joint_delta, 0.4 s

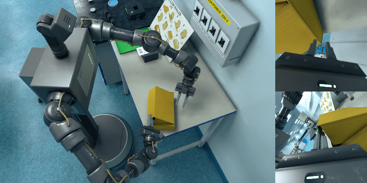R joints 62 46 -113 96 20 42 -83, 456 -102 1012, -2 100 0, 79 2 -62, 2. L joints 82 1 -110 32 -53 56 27, 629 0 995, -25 -68 -69, 94 -35 1, 30. Torso joints 850. Base. Camera 484 -594 2121, -9 51 -86, 99 9 -5

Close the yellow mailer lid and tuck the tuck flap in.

R455511521517468496646498 L500501501501499500500500
